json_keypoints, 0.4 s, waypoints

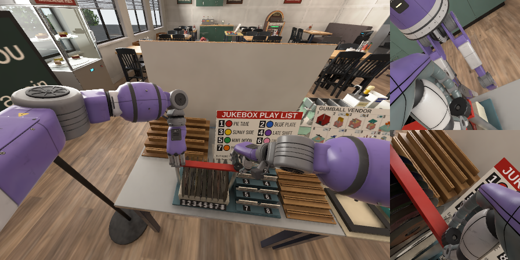R 425 -123 214, 0 1 -100, 89 45 0, 24, tips 14 28 124, 21 67 126, 4 67 125, -13 61 122. L 429 114 215, 0 0 -100, 98 17 0, 25, tips 15 -26 124, 21 -67 125, 4 -64 125, -12 -60 122. Base. Head 6 42. Camera 143 9 638, 73 8 -67, 11 -99 0
{"right": {"points": [424.9, -123.5, 334.5, 405.2, -132.9, 214.4, 444.8, -112.8, 214.5], "thumb": [14.5, 27.7, 124.2], "index": [21.1, 67.0, 125.5], "middle": [3.9, 67.1, 125.5], "ring": [-12.5, 60.6, 122.0]}, "left": {"points": [428.6, 114.8, 335.1, 450.6, 118.2, 215.1, 406.7, 110.4, 215.1], "thumb": [15.4, -25.8, 123.9], "index": [21.2, -66.9, 125.2], "middle": [4.2, -63.9, 124.8], "ring": [-12.3, -60.5, 121.8]}, "base": [0.0, 0.0, 0.000], "head": [0.107, 0.739]}

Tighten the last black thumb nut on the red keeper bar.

{"right": {"points": [425.7, -123.0, 334.4, 411.2, -124.0, 214.3, 440.8, -121.1, 214.4], "thumb": [18.6, 54.7, 114.1], "index": [20.6, 49.2, 120.4], "middle": [4.4, 56.7, 121.7], "ring": [-12.5, 60.5, 122.1]}, "left": {"points": [428.0, 114.4, 334.9, 441.3, 112.0, 214.8, 414.2, 117.5, 214.9], "thumb": [17.0, -56.6, 112.7], "index": [20.6, -47.4, 118.1], "middle": [3.9, -55.5, 121.5], "ring": [-12.3, -60.6, 121.7]}, "base": [0.0, -0.1, 0.000], "head": [0.106, 0.738]}
